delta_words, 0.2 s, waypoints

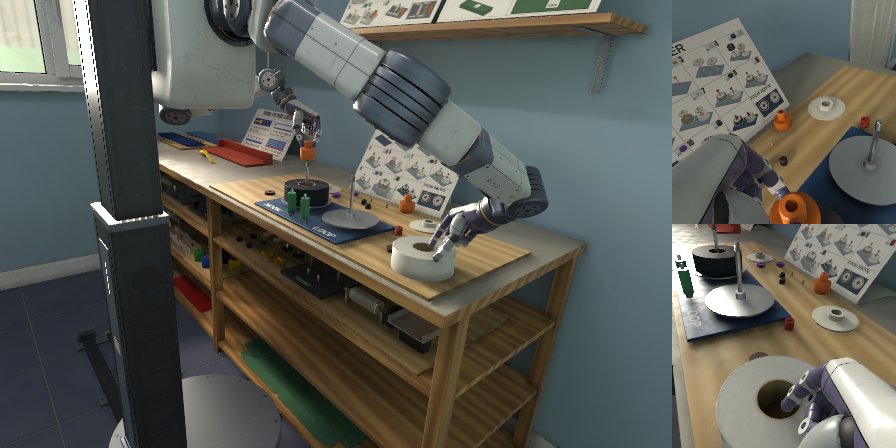R 228 332 815, -52 86 4, 9 0 100, 36, tips 15 12 124, 15 82 126, 7 43 74, -10 40 66, -21 39 60. L -74 197 1283, 8 90 -44, -98 0 -18, 8, tips 15 -31 124, 15 -63 125, 6 -44 63, -10 -42 56, -22 -42 51. Base. Camera 1208, 2 33 94, 100 -5 0

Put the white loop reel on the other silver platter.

R left 8 down 14 away 1 tipaway 0 close 1t500500500i499500500m500500500r500500500l500500500 L right 0 close 8t502481494i503519493m500500500r500500500l500500500 B500500500
